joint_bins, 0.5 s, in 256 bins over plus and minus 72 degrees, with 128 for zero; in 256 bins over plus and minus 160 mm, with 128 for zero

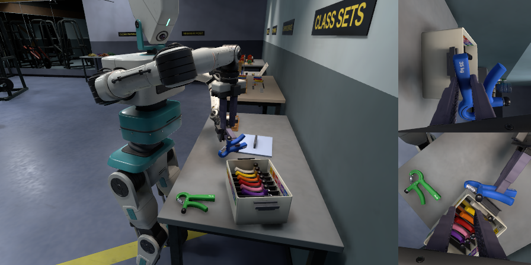R joints 106 13 -91 99 -74 91 117, 388 7 288, 1 0 -100, 51 86 0, 34. L joints 39 72 -92 125 -88 -22 -129, 401 112 141, 63 -74 -24, 20 -14 97, 21. Torso joints 388. Base. Camera 616 -768 606, -38 83 -40, 91 41 -1

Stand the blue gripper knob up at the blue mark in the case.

127 128 127 129 127 127 128 68 117 105 128 117 115 101 130 0 128 128 128 128
